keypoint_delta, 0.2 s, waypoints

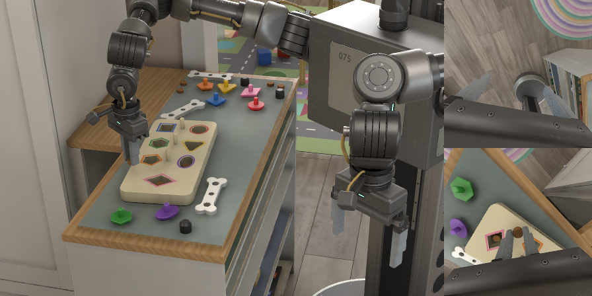R -258 936 1561, -1 100 -1, -64 0 77, 21. L 211 766 979, 0 100 0, -67 0 75, 110. Base. Camera 1024, -2 51 86, 100 4 0

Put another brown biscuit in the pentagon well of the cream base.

R529511548498501504504501497 L500500500500500500500500500 B500500500
